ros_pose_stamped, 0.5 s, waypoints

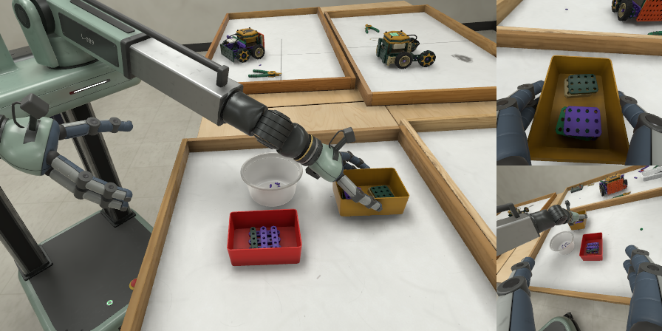R 597 20 248, 38 79 -48, 80 -54 -26, 126, tips 0 -75 146, 12 74 147, -12 74 147. L 796 424 49, 56 56 -62, 71 -71 0, 94, tips 0 57 146, 12 -54 147, -12 -53 147. Camera 1048 -123 524, -61 54 -58, 70 71 -8
right_pose: {position: {x: 0.5967, y: 0.0202, z: 0.2479}, orientation: {x: -0.789, y: -0.344, z: -0.387, w: 0.332}}
right_gripper: {position: 0.1261}
right_thumb: {thumb_x: 0.0000, thumb_y: -0.0749, thumb_z: 0.1456}
right_index: {index_x: 0.0115, index_y: 0.0736, index_z: 0.1467}
right_middle: {middle_x: -0.0115, middle_y: 0.0736, middle_z: 0.1467}
left_pose: {position: {x: 0.7955, y: 0.4235, z: 0.0487}, orientation: {x: -0.831, y: -0.343, z: -0.404, w: 0.167}}
left_gripper: {position: 0.0941}
left_thumb: {thumb_x: 0.0000, thumb_y: 0.0572, thumb_z: 0.1458}
left_index: {index_x: 0.0115, index_y: -0.0545, index_z: 0.1466}
left_middle: {middle_x: -0.0115, middle_y: -0.0534, middle_z: 0.1467}

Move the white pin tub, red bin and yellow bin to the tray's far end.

right_pose: {position: {x: 0.5965, y: 0.0202, z: 0.2481}, orientation: {x: -0.789, y: -0.344, z: -0.387, w: 0.332}}
left_pose: {position: {x: 0.7498, y: 0.4865, z: 0.0633}, orientation: {x: -0.829, y: -0.347, z: -0.404, w: 0.169}}
left_gripper: {position: 0.0792}
left_thumb: {thumb_x: 0.0000, thumb_y: 0.0479, thumb_z: 0.1467}
left_index: {index_x: 0.0115, index_y: -0.0458, index_z: 0.1476}
left_middle: {middle_x: -0.0115, middle_y: -0.0450, middle_z: 0.1473}
